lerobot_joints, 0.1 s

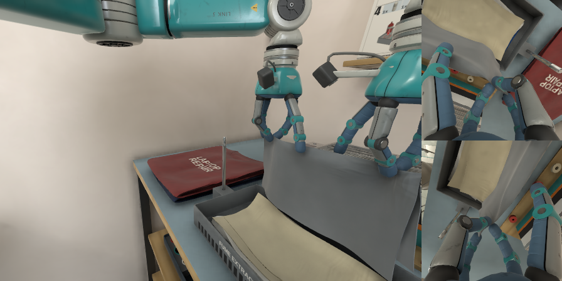R joints 90 18 -66 78 87 -97 114, 453 23 181, 0 0 -100, 80 -60 0, 0, tips 0 -10 121, 75 0 122, 0 3 118, -33 0 123. L joints 87 49 -73 86 -85 90 -162, 518 195 180, 0 -1 -100, -80 60 0, 0, tips 0 9 121, 75 0 122, 0 -3 119, -36 0 123. Torso joints 430. Base. Head 39 15. Camera 150 59 271, 75 61 -26, 63 -78 0
{"right_j1.pos": 90.2, "right_j2.pos": 17.8, "right_j3.pos": -65.6, "right_j4.pos": 77.8, "right_j5.pos": 87.3, "right_j6.pos": -96.5, "right_j7.pos": 114.2, "right_grip.pos": 0, "right_thumb_x.pos": 0.0, "right_thumb_y.pos": -9.6, "right_thumb_z.pos": 121.4, "right_index_x.pos": 75.1, "right_index_y.pos": 0.0, "right_index_z.pos": 122.0, "right_middle_x.pos": 0.0, "right_middle_y.pos": 3.0, "right_middle_z.pos": 118.3, "right_ring_x.pos": -32.9, "right_ring_y.pos": 0.0, "right_ring_z.pos": 123.0, "left_j1.pos": 86.6, "left_j2.pos": 49.1, "left_j3.pos": -72.9, "left_j4.pos": 86.0, "left_j5.pos": -84.8, "left_j6.pos": 89.8, "left_j7.pos": -162.4, "left_grip.pos": 0, "left_thumb_x.pos": 0.0, "left_thumb_y.pos": 9.1, "left_thumb_z.pos": 120.9, "left_index_x.pos": 75.1, "left_index_y.pos": 0.0, "left_index_z.pos": 121.7, "left_middle_x.pos": 0.0, "left_middle_y.pos": -2.9, "left_middle_z.pos": 118.6, "left_ring_x.pos": -36.1, "left_ring_y.pos": 0.0, "left_ring_z.pos": 122.7, "t1.pos": 429.8, "forward.pos": 0.0, "left.pos": 0.0, "turn_left.pos": 0.0, "pan.pos": 38.9, "tilt.pos": 15.0}

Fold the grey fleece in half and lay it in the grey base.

{"right_j1.pos": 89.6, "right_j2.pos": 17.7, "right_j3.pos": -65.9, "right_j4.pos": 78.0, "right_j5.pos": 86.8, "right_j6.pos": -96.1, "right_j7.pos": 114.3, "right_grip.pos": 0, "right_thumb_x.pos": 0.0, "right_thumb_y.pos": 9.5, "right_thumb_z.pos": 108.3, "right_index_x.pos": 75.1, "right_index_y.pos": 0.0, "right_index_z.pos": 121.8, "right_middle_x.pos": 0.0, "right_middle_y.pos": -19.8, "right_middle_z.pos": 99.7, "right_ring_x.pos": -33.2, "right_ring_y.pos": 0.0, "right_ring_z.pos": 123.1, "left_j1.pos": 86.0, "left_j2.pos": 49.2, "left_j3.pos": -73.1, "left_j4.pos": 86.5, "left_j5.pos": -85.2, "left_j6.pos": 89.3, "left_j7.pos": -162.2, "left_grip.pos": 0, "left_thumb_x.pos": 0.0, "left_thumb_y.pos": -9.9, "left_thumb_z.pos": 107.6, "left_index_x.pos": 75.8, "left_index_y.pos": 0.0, "left_index_z.pos": 121.5, "left_middle_x.pos": 0.0, "left_middle_y.pos": 19.9, "left_middle_z.pos": 100.1, "left_ring_x.pos": -36.8, "left_ring_y.pos": 0.0, "left_ring_z.pos": 123.1, "t1.pos": 429.8, "forward.pos": 0.0, "left.pos": 0.0, "turn_left.pos": 0.0, "pan.pos": 38.9, "tilt.pos": 15.0}
